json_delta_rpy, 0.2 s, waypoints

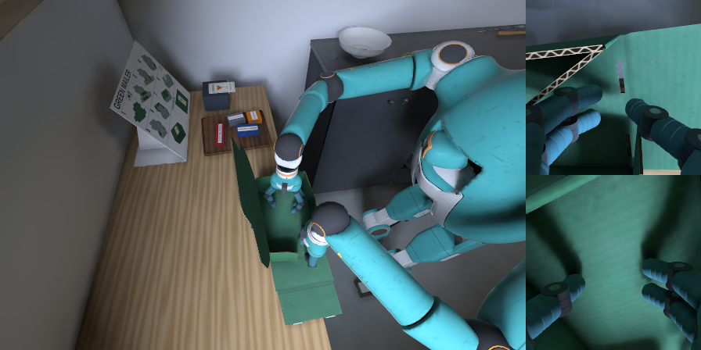R 552 -33 821, 2 15 -99, -95 32 3, 47, tips 0 -32 146, 12 31 147, -12 32 147. L 516 120 838, 2 -13 -99, 15 98 -13, 19, tips 0 19 146, 12 -17 146, -12 -18 147. Base. Camera 671 352 1508, -8 -60 -80, -99 14 0

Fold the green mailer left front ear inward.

{"right": {"position": {"x": 0.4, "y": -0.1, "z": -16.6}, "rotation": {"roll": 0.2, "pitch": 0.7, "yaw": 0.1}, "grip": 0.44, "thumb": {"thumb_x": 0.0, "thumb_y": -7.0, "thumb_z": 1.0}, "index": {"index_x": 0.0, "index_y": 3.6, "index_z": 1.8}, "middle": {"middle_x": 0.0, "middle_y": 0.1, "middle_z": -0.1}}, "left": {"position": {"x": -7.7, "y": -19.1, "z": 10.0}, "rotation": {"roll": 3.4, "pitch": 0.7, "yaw": 0.0}, "thumb": {"thumb_x": 0.0, "thumb_y": -0.9, "thumb_z": -0.1}, "index": {"index_x": 0.0, "index_y": -0.5, "index_z": 0.5}, "middle": {"middle_x": 0.0, "middle_y": 0.0, "middle_z": -0.6}}, "base": {"forward": 0.6, "left": 0.4, "turn_left": 0.0}}
